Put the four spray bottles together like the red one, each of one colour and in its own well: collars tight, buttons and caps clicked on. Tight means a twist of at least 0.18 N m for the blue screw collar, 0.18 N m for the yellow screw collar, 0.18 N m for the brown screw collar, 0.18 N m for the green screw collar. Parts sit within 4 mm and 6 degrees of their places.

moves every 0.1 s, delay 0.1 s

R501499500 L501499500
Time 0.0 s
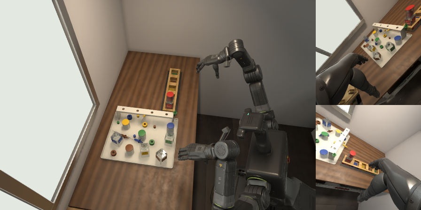C553 R564711470500600500408500540096t515488623i521606624m504606625r487607622l472604602e635721479 L535730351500600500592500460096t515512623i521394624m504394625r487393622l472396602e558730280

hold
Ri501500500r500489501l500498501
Ri502500500m501500500r500458494l502476507
Rm502500500r502437467l506446496
Rm502500500r503451448l507440468
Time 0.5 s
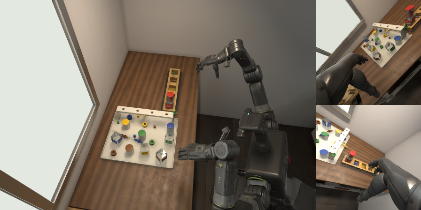C553 R564711470500600500408500540096t515488623i523605624m505606625r488560612l474574609e635721479 L535730351500600500592500460096t515512623i521394624m504394625r487393622l472396602e558730280

Ri501500500l505464455
Rl501491466
Rl500501485
Rr500501495
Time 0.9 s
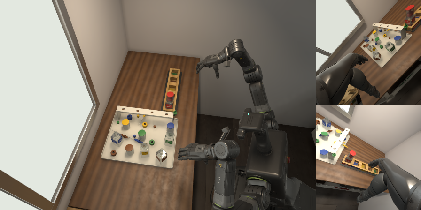C553 R564711470500600500408500540096t515488623i524605624m506606625r490539570l479539562e635721479 L535730351500600500592500460096t515512623i521394624m504394625r487393622l472396602e558730280

R502497499l500500497 L502497499
R503493499e500496499 L503493499e497498502
R504487498500500501500e501491499 L503488499500500501500e496495503
R504483498e502486498 L504484499e498490503
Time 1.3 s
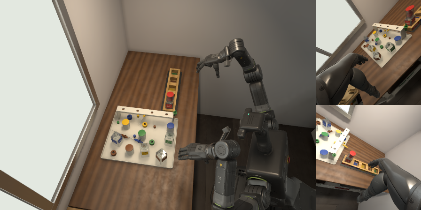C553 R564708469500600500408500540096t515488623i524605624m506606625r490540566l478539559e635718479 L536727351500600500592500460096t515512623i521394624m504394625r487393622l472396602e557729280

R503482499e503482498 L503481499500500501500e500486502
R502478499e504477497 L502478499e501481501
R502474499501500501500e505473495 L502474499e503477500
R502471499e504472493 L502472499e504476502
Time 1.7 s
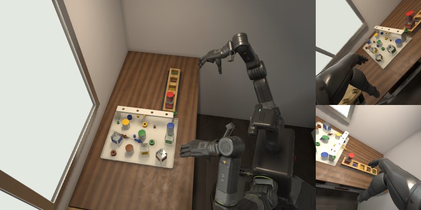C553 R565699469499600500408499540096t515488623i524605624m506606625r490540566l478539559e638709477 L537718350499600500592501460096t515512623i521394624m504394625r487393622l472396602e558721281

R502471500e503472491 L501471500e503476504
R501475500e503474493 L501475501e504478502
R500479500e504476495 L501478500e504480500
R501477500e504475494 L501476500e505478500
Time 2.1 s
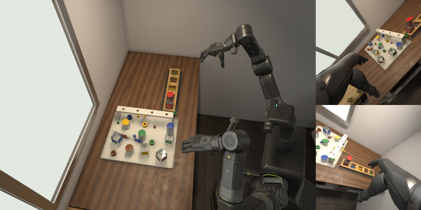C553 R566689469499600501408499540096t515488623i524605624m506606625r490540566l478539559e640698474 L537707350499600500592501460096t515512623i521394624m504394625r487393622l472396602e560711281

R502477499e504476494 L501477500501500501500e505479499
R501477499e504476494 L501478500e505480500
R500477500e503476494 L500478500e505479500
R500476500e503475493 L500476500e505477501
